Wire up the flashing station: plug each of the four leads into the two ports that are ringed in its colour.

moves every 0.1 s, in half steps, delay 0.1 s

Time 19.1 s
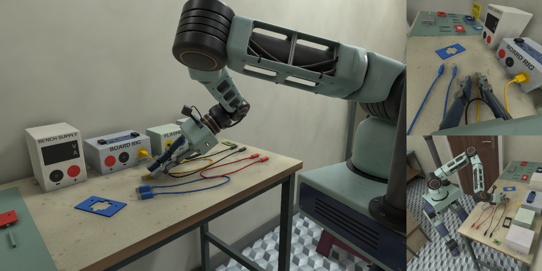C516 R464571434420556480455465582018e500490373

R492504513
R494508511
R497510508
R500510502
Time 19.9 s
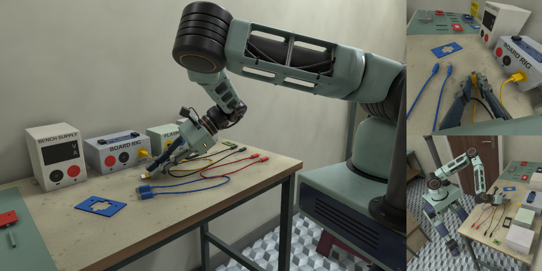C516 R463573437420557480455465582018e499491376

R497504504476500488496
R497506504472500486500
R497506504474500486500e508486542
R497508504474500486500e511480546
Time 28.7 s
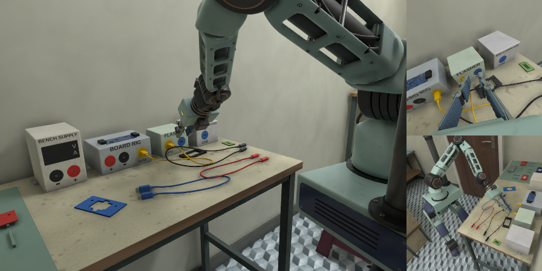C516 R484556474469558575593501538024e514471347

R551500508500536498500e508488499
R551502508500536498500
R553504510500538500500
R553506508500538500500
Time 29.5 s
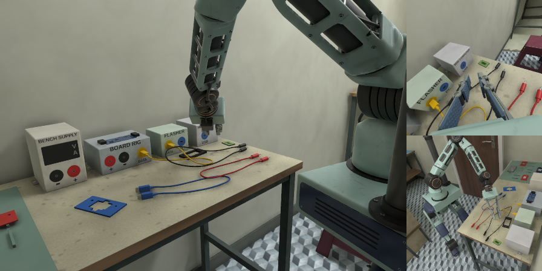C516 R507557477513559580599501483024e517463354

R552508506498536500500e501484557
R549510508500536500500e498492554
R549512508500536500500e494500554
R547518507498536500500e491504557
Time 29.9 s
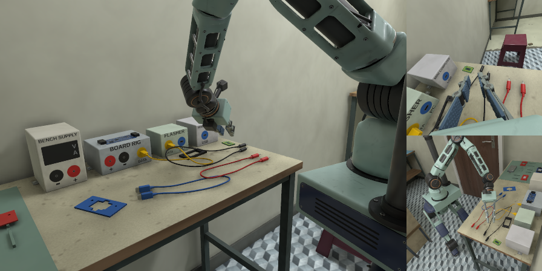C516 R518559479534559574590502457024e517460365

R545522509498538500500e488508563
R539528508500536500500e488514565
R529532507500530500500e490518563
R521532505500524500500e492518553
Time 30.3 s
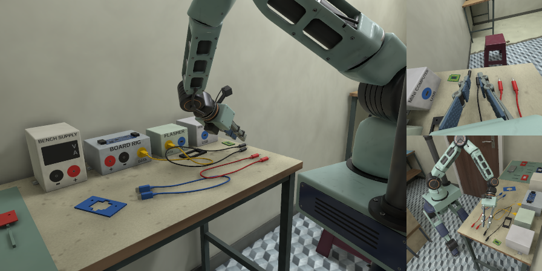C516 R527564481552559562576501435024e515462378

R511528506500514500500e494516538
R506520503
hold
R500502500500500502500
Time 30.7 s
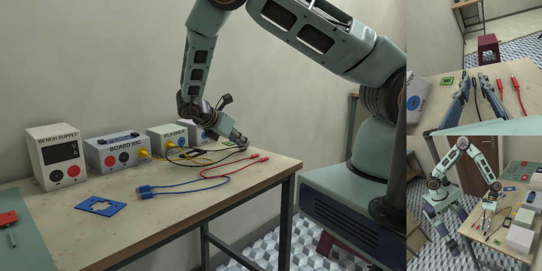C516 R530569482558559557569501428024e513465386

hold
hold
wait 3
R498502502500500500496
R497504506
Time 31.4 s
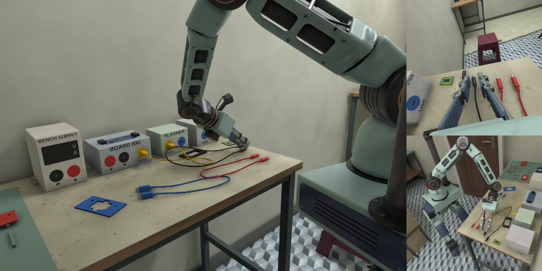C516 R530569482557559557569502428024e513465386

R496506510498498500500e502500514
R499508508e501500516
R500510502e500502512
R500512500e499504508
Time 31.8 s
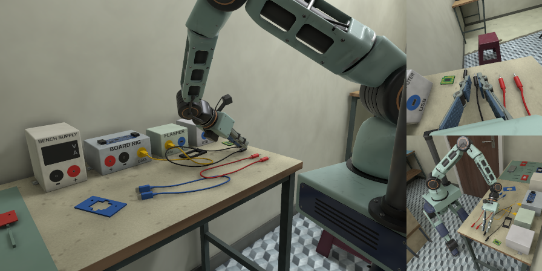C516 R529570484557560557570501428020e513465389

R500512500e499506508
R500512500e497506506
R500510500e495508503
R500512500e494508501
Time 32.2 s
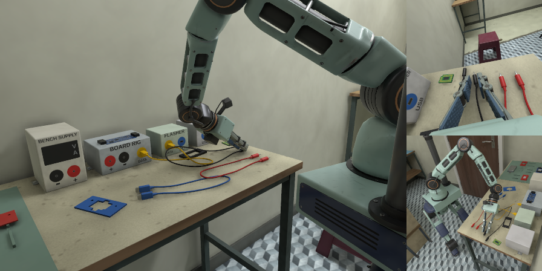C516 R529573484557560557570501429020e513467390

R500512500e494508501
R500500500
hold
hold
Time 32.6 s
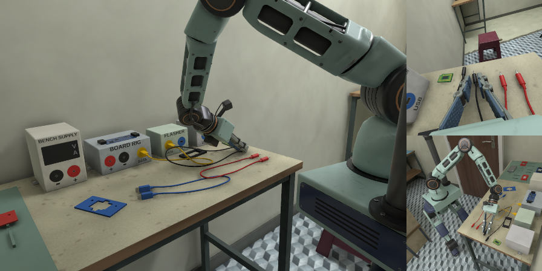C516 R529574484557559557570501429020e512468390

hold
hold
hold
R500500500500500500480
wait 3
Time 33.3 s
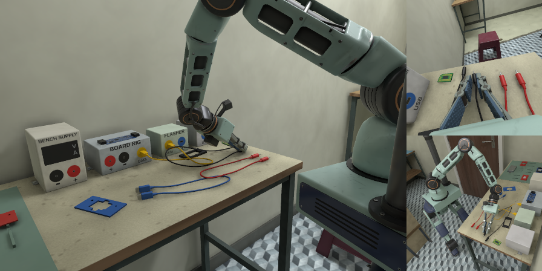C516 R529574484557560557570501429012e512467390

hold
hold
hold
R496494497
R493484493
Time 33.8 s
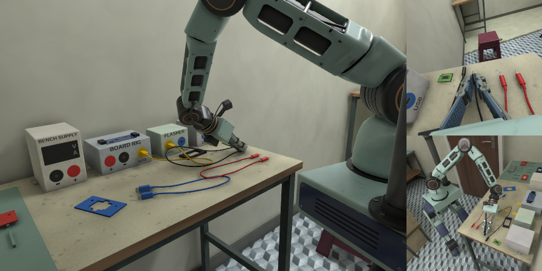C516 R529574484557560557570501429011e512467390

R482466485500494500500
R469448477500488498500
R456432471500482498500
R447426465500476498500
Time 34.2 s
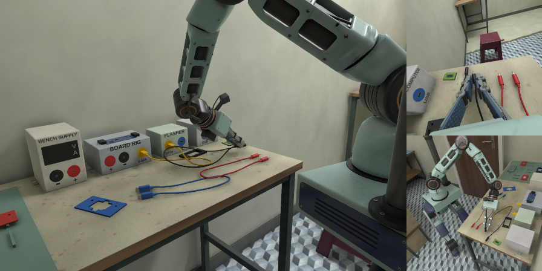C516 R525567480554560559573501432011e515462386

R440428458502474500500
R432434453502472500500
R427446450500472498500
R423458448500474498500e526478462
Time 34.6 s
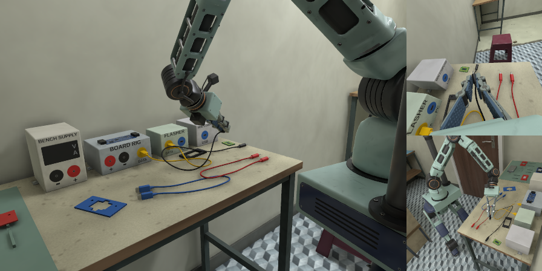C516 R512551471541559569585502448011e525450376

R420466443500474500500e520486463
R418476443500474500500
R414484440500472500500
R414490440500472500500
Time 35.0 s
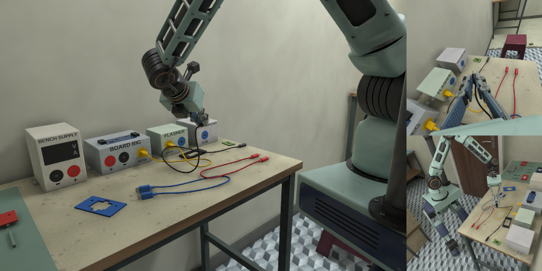C516 R494544459527559576594501466011e530446368

R412492440500472500500
R416494442500474500500
R414494440500472500500e496508473
R416494440500472500500
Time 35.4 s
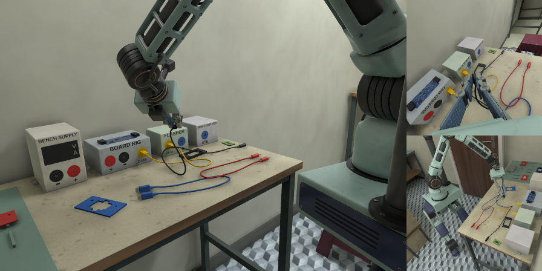C516 R475542446511559580599500486011e530447364

R414494440500472500500
R414494440500472500500
R413494438500472500500
R415494438498472502500
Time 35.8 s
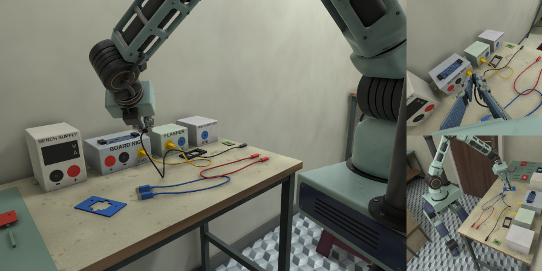C516 R456540433495558581600500507011e529449359

R414494440498472502500e490514484
R412494440500472500500e489516482
R412498440500472500500e484518485
R414502442500472502500
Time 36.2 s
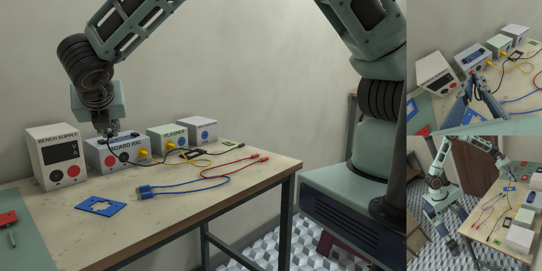C516 R437538420479559578596500527011e526452356

R415518448500472502500
R415538458500472502500
R430564481500470500500
R455584505498470500500
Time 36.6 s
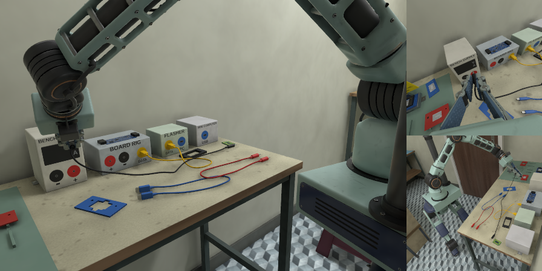C516 R418542409463559572589499546011e520459354

R472590522498474502500
R480584527498480502500e475540490
R484564524500486500500
R489542519
